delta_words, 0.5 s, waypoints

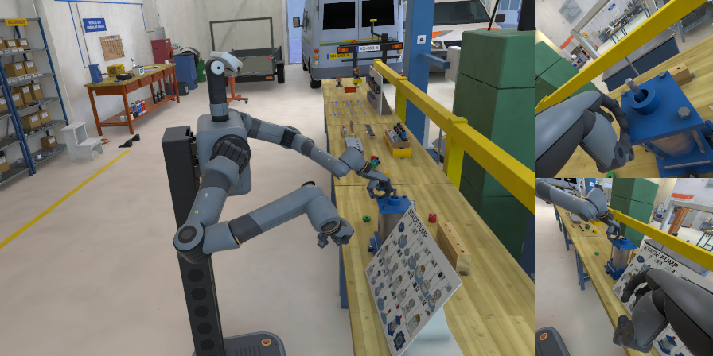R 144 651 1034, -22 91 35, 83 -1 55, 11, tips 17 28 107, 26 65 108, 6 44 75, -13 40 67. L 409 713 1446, 7 100 1, -98 8 -20, 2, tips 19 -32 108, 25 -57 110, 6 -44 66, -13 -41 57. Base. Camera 933, -3 38 92, 100 7 0

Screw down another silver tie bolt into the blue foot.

R right 0 open 1t501500500i500500500m500500500r500500500 L left 1 up 4 tipaway 0 open 3t500502500i500499500m500500500r500500501 B500500500
